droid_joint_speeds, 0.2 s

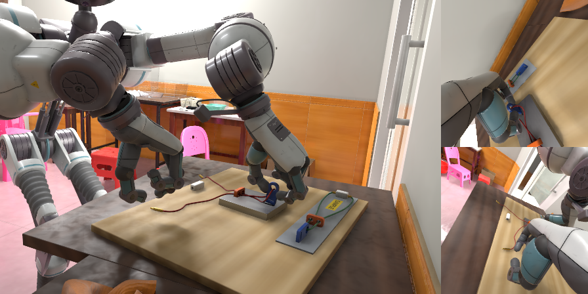R joints 118 52 -80 90 112 -68 -50, 783 -207 829, 0 -1 -100, 12 99 -1, 8, tips 24 38 133, 26 78 136, 9 54 92. L joints 137 10 -110 69 74 -83 61, 911 -4 829, -23 34 -91, -97 -16 18, 7, tips 24 -37 134, 27 -74 136, 9 -56 79. Torso joints 271. Base. Camera 1256 -578 1078, -63 74 -24, 75 66 6

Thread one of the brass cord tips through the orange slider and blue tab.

[0.00, 0.00, 0.00, 0.00, 0.00, 0.00, 0.00, 0.93, 0.000, 0.000, 0.000, 0.000, 0.000, 0.000, 0.000, 0.000, 0.000, -0.02, 0.00, 0.00, -0.02, -0.01, 0.01, -0.01, 1.00, 0.000, 0.000, 0.000, 0.000, 0.000, 0.000, 0.000, 0.000, 0.000, 0.000, 0.000, 0.000, 0.00]
